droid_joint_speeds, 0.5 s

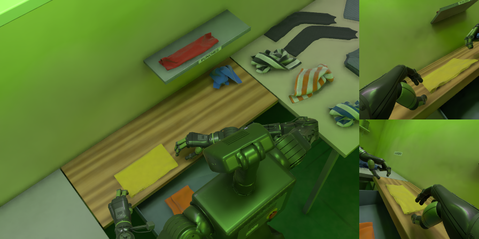R joints 18 50 -53 117 48 -10 13, 400 -47 849, 22 61 -76, 64 50 58, 32, tips 15 23 125, 23 70 126, 6 70 125, -10 40 66, -21 39 59. L joints -32 63 -7 124 -51 -9 112, 384 248 846, 48 -38 -79, -79 19 -58, 33, tips 15 -23 124, 24 -71 125, 7 -71 125, -10 -40 66, -21 -39 60. Torso joints 416. Base. Camera -325 439 2433, 46 -31 -83, -62 -79 -5

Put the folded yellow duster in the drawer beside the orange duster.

[-0.01, 0.01, 0.00, 0.01, 0.00, 0.01, 0.00, 0.66, 0.000, 0.000, 0.000, 0.000, 0.000, 0.000, 0.000, 0.000, 0.000, 0.000, 0.000, 0.000, 0.000, 0.000, 0.000, -0.02, 0.00, 0.02, 0.01, 0.00, 0.00, 0.00, 0.66, 0.000, 0.000, 0.000, 0.000, 0.000, 0.000, 0.000, 0.000, 0.000, 0.000, 0.000, 0.000, 0.000, 0.000, 0.000, 0.000, 0.000, 0.000, 0.000]
